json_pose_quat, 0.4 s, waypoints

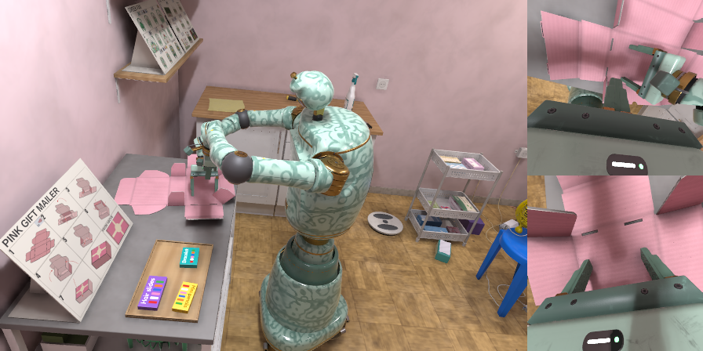R 498 -64 18, -4 47 -88, 100 10 0, 86. L 481 2 144, 8 -17 -98, 8 -98 18, 0. Base. Camera 420 1192 877, -11 -85 -51, -99 7 10
{"right": {"position": [0.498, -0.064, 0.018], "rotation": [0.180, -0.652, -0.718, -0.164], "gripper": 0.086}, "left": {"position": [0.481, 0.002, 0.144], "rotation": [0.089, 0.994, 0.045, 0.037], "gripper": 0.000}, "base": [0.000, 0.000, 0.000]}

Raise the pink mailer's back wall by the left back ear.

{"right": {"position": [0.497, -0.064, 0.007], "rotation": [0.177, -0.652, -0.720, -0.160]}, "left": {"position": [0.574, 0.011, 0.146], "rotation": [0.085, 0.993, 0.042, 0.072]}}
